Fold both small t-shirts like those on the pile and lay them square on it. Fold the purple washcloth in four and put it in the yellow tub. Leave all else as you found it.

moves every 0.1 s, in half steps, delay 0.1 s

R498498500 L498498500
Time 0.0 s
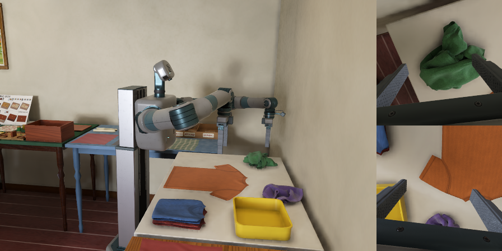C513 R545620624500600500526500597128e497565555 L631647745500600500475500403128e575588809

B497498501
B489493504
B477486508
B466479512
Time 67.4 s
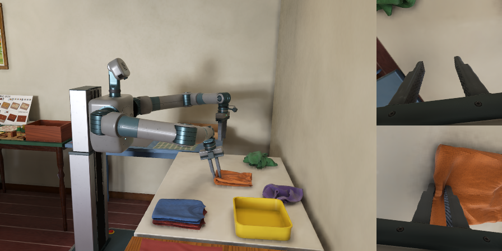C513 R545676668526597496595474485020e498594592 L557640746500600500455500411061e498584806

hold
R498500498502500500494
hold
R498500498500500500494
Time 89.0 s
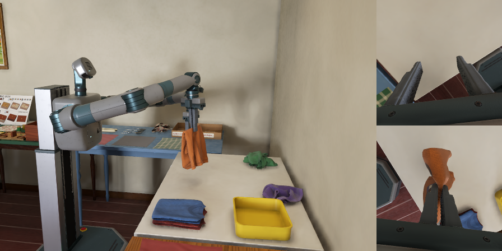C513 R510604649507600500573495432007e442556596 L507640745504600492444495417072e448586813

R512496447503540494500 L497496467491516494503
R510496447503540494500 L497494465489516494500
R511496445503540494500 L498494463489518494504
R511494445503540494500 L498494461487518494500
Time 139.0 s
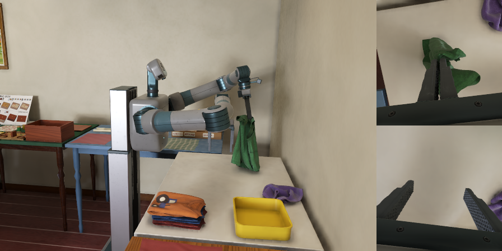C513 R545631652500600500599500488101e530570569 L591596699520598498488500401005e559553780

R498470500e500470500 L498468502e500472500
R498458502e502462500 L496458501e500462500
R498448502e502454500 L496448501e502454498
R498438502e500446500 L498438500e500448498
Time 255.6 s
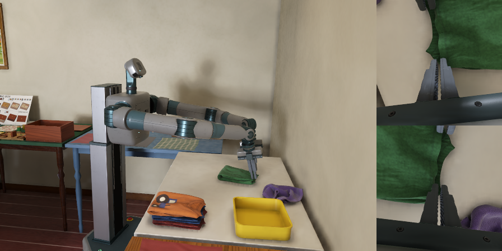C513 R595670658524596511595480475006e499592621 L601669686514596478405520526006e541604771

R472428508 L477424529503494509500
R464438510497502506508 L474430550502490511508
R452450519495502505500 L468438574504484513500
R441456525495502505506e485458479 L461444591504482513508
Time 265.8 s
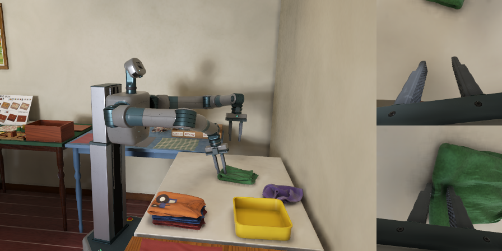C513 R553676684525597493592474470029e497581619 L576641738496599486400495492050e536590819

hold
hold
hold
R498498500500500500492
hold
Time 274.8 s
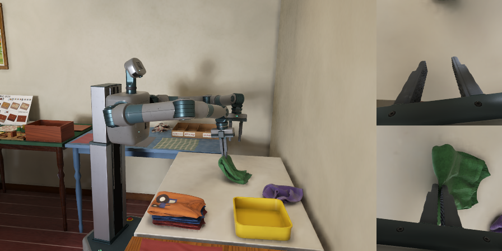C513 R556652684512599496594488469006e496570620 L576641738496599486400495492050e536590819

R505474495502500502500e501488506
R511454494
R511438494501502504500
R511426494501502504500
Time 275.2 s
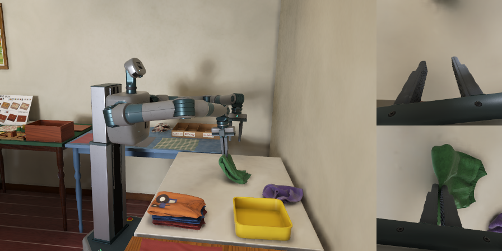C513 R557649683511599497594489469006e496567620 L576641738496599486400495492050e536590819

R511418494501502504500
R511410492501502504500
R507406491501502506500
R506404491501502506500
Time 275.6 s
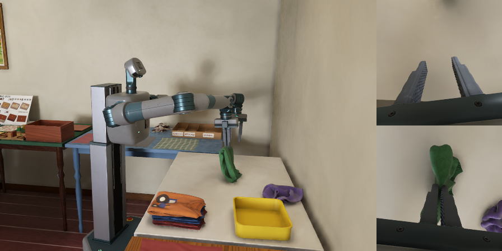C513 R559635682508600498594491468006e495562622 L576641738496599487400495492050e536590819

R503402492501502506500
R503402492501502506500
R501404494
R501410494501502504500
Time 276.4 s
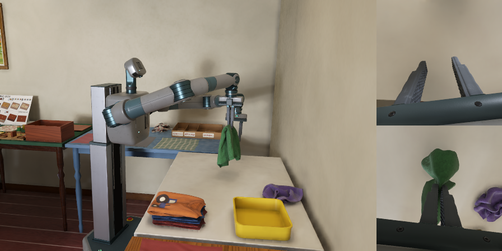C513 R561604680501600499594499466006e493548628 L576641738496599487400495492050e536590819

hold
hold
hold
hold
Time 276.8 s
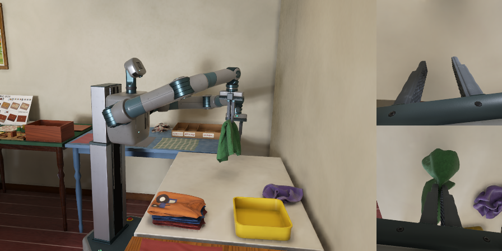C513 R561598680500600500594500466006e493546630 L576641738496599486400495492050e536590819

hold
hold
R496498497
hold
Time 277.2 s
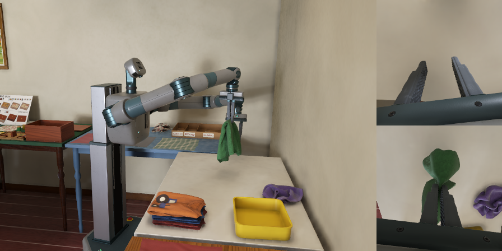C513 R561598680500600500594500466006e493546630 L576641738496599486400495492050e536590819

hold
hold
hold
hold
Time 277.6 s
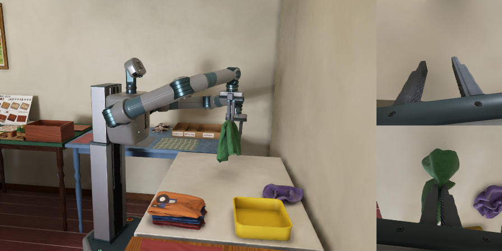C513 R561598680500600500594500466006e493546630 L576641738496599486400495492050e536590819

hold
hold
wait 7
B499499500
B495495502
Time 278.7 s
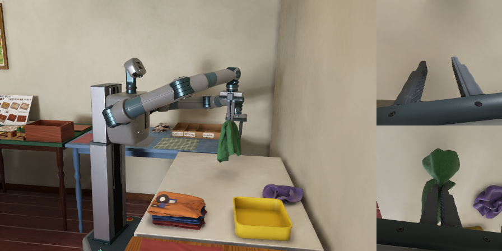C513 R561598680500600500594500466006e493546630 L576641738496599486400495492050e536590819

R496498497 B487489506
B477480511
B468472515
B460465518
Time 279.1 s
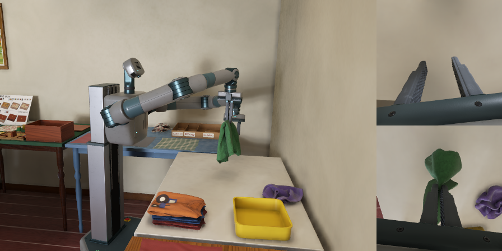C513 R557599680500600500595500467006e488546629 L571642738496599486401495491050e529590818

B454460520
L498498498500498500500 B451456522
B449454524
B449454525
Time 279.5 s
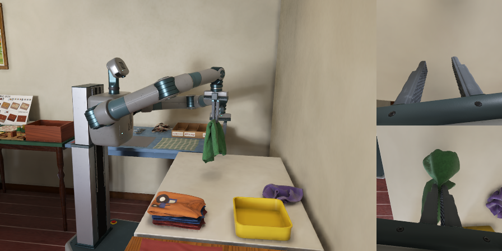C513 R537598678500600500596500473006e472546623 L548641737497599486401495485050e502590815

B449456524
B453458522
B457462519
B464468517
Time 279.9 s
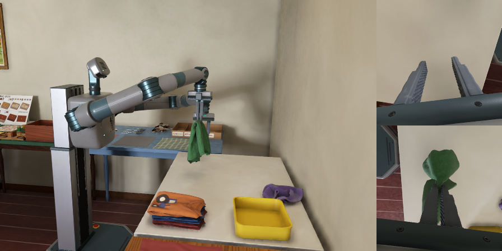C513 R515598676500600500598500479006e454546617 L522641735498599486403495478050e471590810

R500500498500502500490 B471475513
B480483509
R500500502500500502500 B489491505
hold
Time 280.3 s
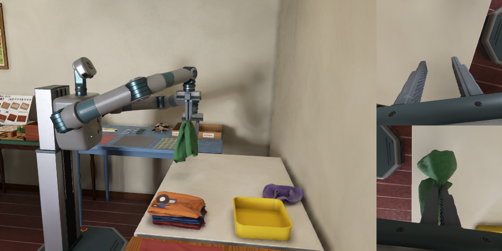C513 R502598673501600500598499482005e444546612 L507641732499599486404495474050e453590805

hold
hold
hold
hold
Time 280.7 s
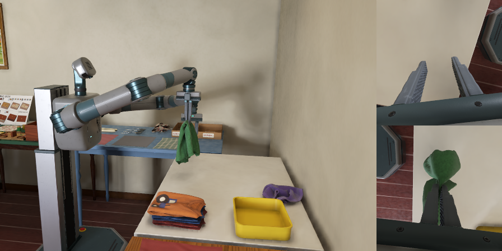C513 R502599673499600500599501483005e443546612 L507641733499599486404495474050e451590805

hold
R498498498
hold
hold
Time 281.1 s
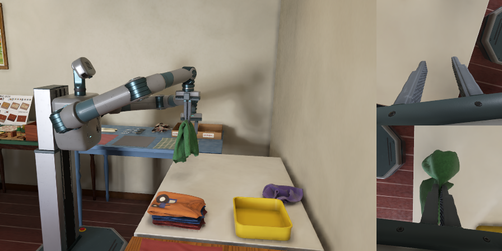C513 R501598673500600500599500483005e443546612 L506641733499599486404495474050e451590805

hold
hold
hold
hold
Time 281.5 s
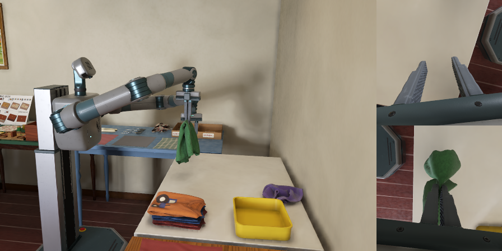C513 R501599673500600500599500483005e443546612 L506641733499599486404495474050e451590805

hold
hold
hold
hold
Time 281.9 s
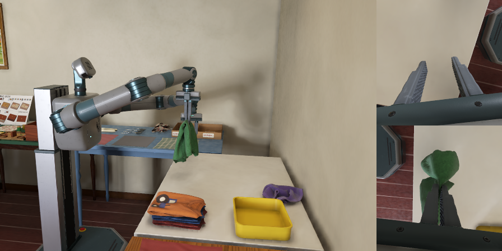C513 R501599673500600500599500483005e443546612 L506641733499599486404495474050e451590805

hold
R503498484500510498500
R507496471501520496500
R511494459501528496500 L497496495498500500500
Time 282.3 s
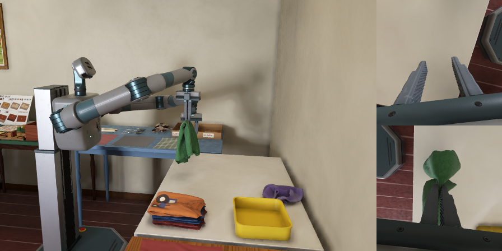C513 R501599673500600500598500482005e443546612 L506641733499599486404495474050e451590805

R511494457501532496500 L497496491498502500503
R511494455501532496500 L498496489496502499500
R511494455501534494500 L498496489496502499503
R513494454501534494500 L498494488496502499500
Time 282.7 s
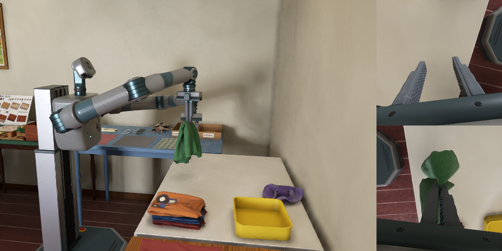C513 R504598666502600500594498465005e442545607 L506641732499599485403495474053e451590805

R514492452501536494500 L498492486496502499503
R514492450501536496500 L499492484494504499500
R514494448501538494500 L499492482492504499503
R512494447501538494500 L497492481492504499500
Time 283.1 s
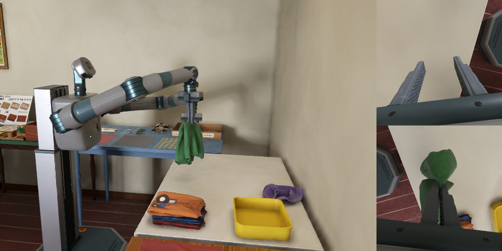C513 R506597658505600500584496446005e440544602 L506640730499598482403494476058e452590805

R512494449501538494500 L497492479492504497503
R512494447503538494500 L498492477492504497500
R514494448503540494500 L498492475490506498504
R515494446503540494500 L498492475490506498500
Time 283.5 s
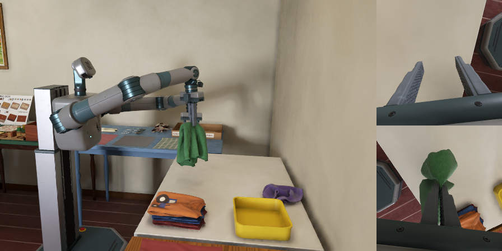C513 R509597649508600499570494429005e438544597 L506639727500597477402495479064e452591805

R515494446503540494500 L498490475490506498504
R513494445503540494500 L498490475490504498500
R513494443505542493500 L498488473490504498504
R513494443505542493500 L498488471488506498500
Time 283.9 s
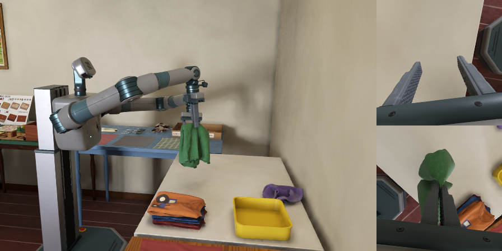C513 R512596640511599499550493414004e436544592 L506638723499596472402494482072e452592804

R513496443505542493500 L498488471488506498504
R511496443505542495500 L497490471488506498500
R511496443505542495500e489498482 L497490471488506498504
R511496443505544495500 L497490471488506498500
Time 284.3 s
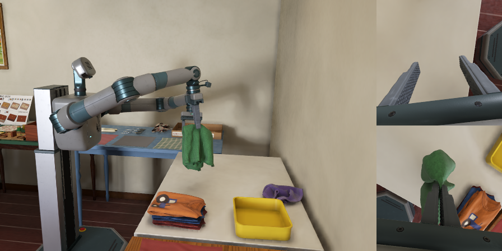C513 R515596630514599499527495404004e434544587 L506636718499594465401494486080e452594804

R511494445505544493500 L499488469488508498505
R511496445507544493500 L499488469488506498500
R511496443507542493500 L497488469486508498504
R509498443507542493500 L497488469486506498500
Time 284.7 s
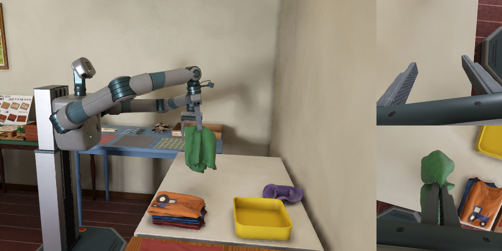C513 R517595621517598498501498400004e431543582 L506635713498591459401494491089e453595802

R509496443507542493500 L497488469486506498505e503508492
R509496445507542493500 L498488471488506498500e506504489
R509496445507542493500 L498486471488506498504
R507498442509542493500 L497488471488506498500
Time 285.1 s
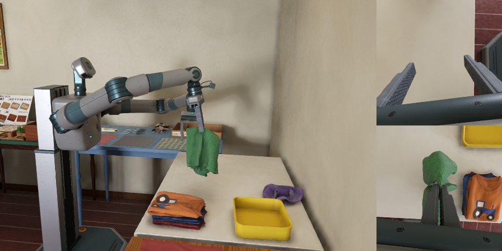C513 R519595611521598498476503403004e428544578 L506633708498588452400495495098e453597802

R507498444509542493500 L498488471488506496504
R505498444509542493500 L498488471488506496500
R507498446509542493500 L497488471488506498505
R505498446509542493500 L496488473488506498500
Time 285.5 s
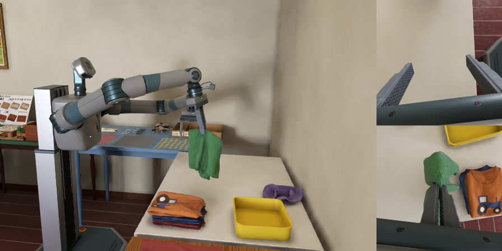C513 R521595602523597498455508411004e426545573 L506631703497585447400496498106e454598800

R505498446509542493500 L496490473488506498503
R505500446509540493500 L498488475488506498500
R504498448509540491500 L498490475488506498504
R504500448511538492500 L498488477488506498500
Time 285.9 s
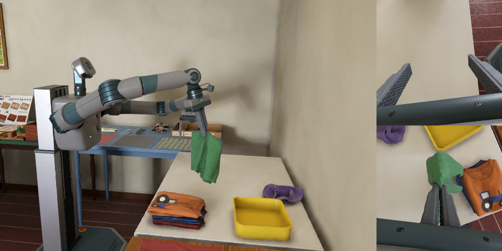C513 R522595592527596497433516427004e423545570 L506630698496580441400497503114e454600799

R504500450511538494500 L498490477490506498500
R502500450511538494500 L497490479490504498500
R502500450511538494500 L497492481492504499505
R502498452511536494500 L497492483492504499500
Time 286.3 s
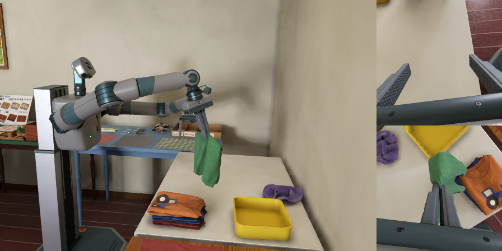C513 R523595583530595497419523446004e421547566 L506628694494577436400498506118e455602797

R501498454511536494500 L497490483492504499500
R501498454511536494500 L499492484492504499500
R501500456511534494500 L498492486494504499504
R503500458511532494500 L498494488494502499500
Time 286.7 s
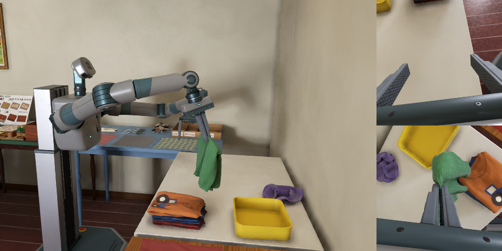C513 R524596574532595497410529467004e419548563 L506627691493574433400499509123e455604796

R501500458511532494500e495504493 L498494489496502499500
R501500458511532494500 L497496491496502499500
R500498460511532494500 L497496493496502499500
R500498462511530496500 L496496497
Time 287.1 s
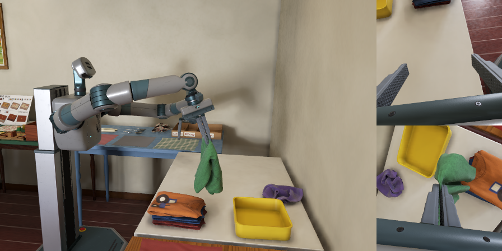C513 R525596567535594496407534487004e417549560 L506626689492572431401499510127e456604795

R499500465509528495500
R500498476 L498496500
R498498488502510498500
hold
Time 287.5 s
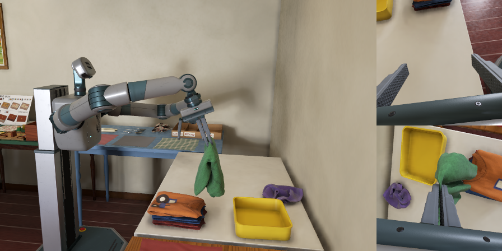C513 R525597560537593496407537504004e416550559 L506626688492571430401500511127e456605795

hold
hold
hold
hold
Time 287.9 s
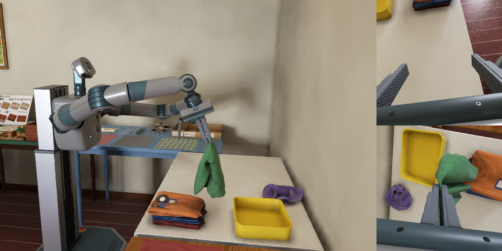C513 R525597560537593496407537505004e416550559 L506626688492571430401500511127e456605795

R497496506 L497500504
hold
hold
R497496504
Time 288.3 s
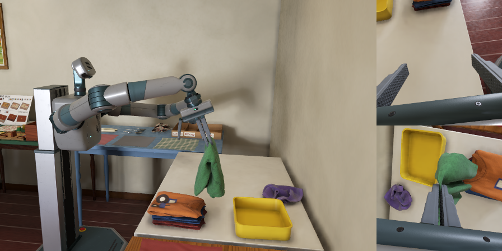C513 R525596560537593496407537505004e416550559 L506626688492571430401500511127e456605795

hold
hold
hold
hold
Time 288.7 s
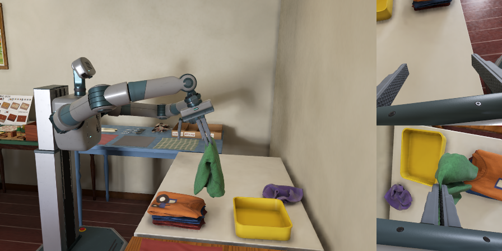C513 R525596560537593496407537505004e416550559 L506626688492571430401500511127e456605795

hold
hold
hold
hold
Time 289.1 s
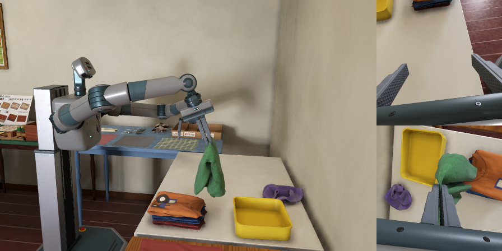C513 R525596560537593496407537505004e416550559 L506626688492571430401500511127e456605795

hold
hold
hold
hold
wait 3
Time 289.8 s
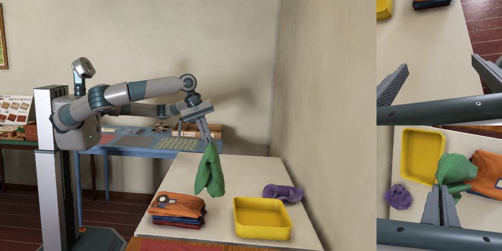C513 R525596560537593496407537505004e416550559 L506626688492571430401500511127e456605795

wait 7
R512520498501500496500
R529542495
R540566492499500494500
R540570492499500494500
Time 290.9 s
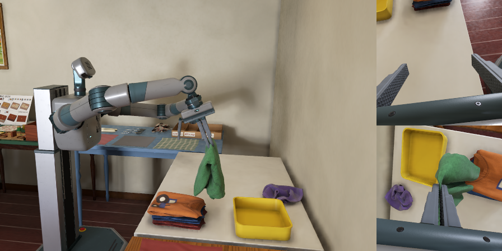C513 R527599560538592496408538505004e417551559 L505626688492571430401500511127e456605795

R525570496498500489500
R508566499500500488500
R481554503498500488500
R461544506500500488500
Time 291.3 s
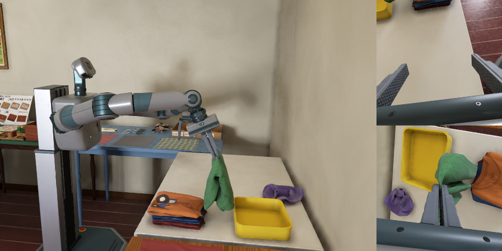C513 R533612559542591495410542505004e419558558 L506626688492571430401500511127e456605795

R442530507500500488500
R430522507500500488500e430506442
R422520508500500490500
R418520509500500490500
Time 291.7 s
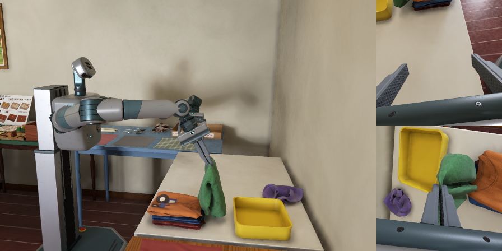C513 R525619559549587494413549505004e408560547 L506626688492571430401500511127e456605795

R418524509500500490500
R420528507500500490500
R426532506500500490500
R434530506500500490500
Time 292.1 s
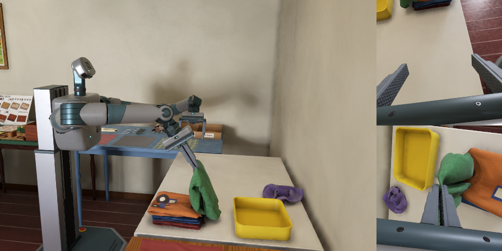C513 R511623561555584493417555504004e393563538 L506626688492571430401500511127e456605795

R457520505
R477510504501498496500
hold
hold
